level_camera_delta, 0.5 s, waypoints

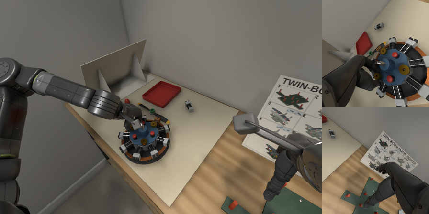R 221 323 131, 0 100 0, 67 0 74, 96, tips 15 -12 123, 21 106 124, 4 106 125, -13 107 122, -28 104 102. L -154 459 385, -23 97 3, -54 -10 -84, 19, tips 16 -29 125, 24 -62 126, 6 -63 126, -10 -40 66, -21 -39 60. Base. Camera 1398, -5 68 73, 100 8 0

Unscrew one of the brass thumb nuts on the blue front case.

R501500500 L500501501499410500483t500483495i499507497m500507496r500500495l501499495 B500500500
